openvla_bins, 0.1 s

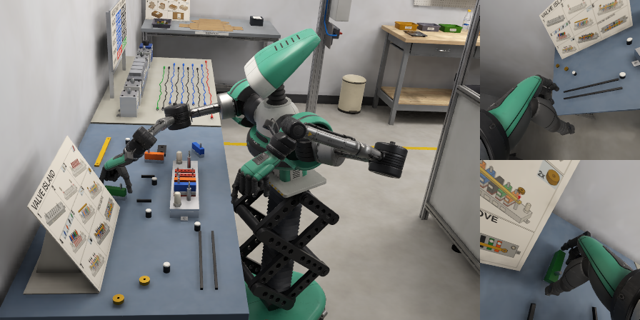R -433 96 1699, -7 90 43, -99 -13 11, 62, tips 15 -6 124, 15 99 125, 6 43 74, -10 40 66, -21 40 59. L 29 99 1347, -7 90 44, 89 -14 43, 59, tips 15 3 125, 15 -97 125, 6 -44 74, -10 -40 66, -21 -39 59. Base. Camera 897, 7 -90 -44

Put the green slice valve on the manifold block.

128 128 128 128 128 128 146 128 132 128 128 124 128 128 128 128 128 128 128 128 128 128 128 128 128 128 128 128 156 128 128 128 128 128 128 128 128 128 128 128 128 128 128 128 128 128 128
